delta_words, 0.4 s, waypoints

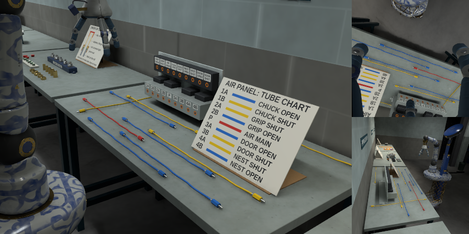R -232 192 1091, 0 100 0, -46 0 89, 142, tips 0 -82 147, 71 41 147, -71 41 147. Base. Camera 609, 1 36 93, 100 -2 0

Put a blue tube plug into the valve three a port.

R away 1 tipaway 0 B537593518
